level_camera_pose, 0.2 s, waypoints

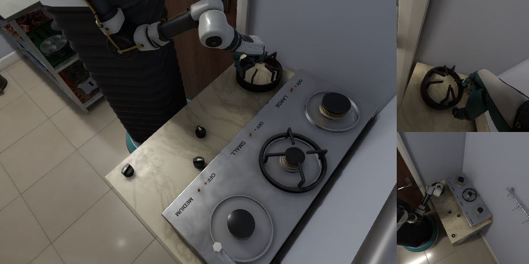R 120 567 617, 13 99 5, 93 -14 34, 40, tips 15 9 124, 15 84 126, 6 43 74, -10 40 66, -21 39 60. Base. Camera 683, -8 84 53, 100 9 0
R530642404513599505593486534040t500500500i500500500m500500500r500500500l500500500 B500500500

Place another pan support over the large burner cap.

R530641405513599505593486534040t500499500
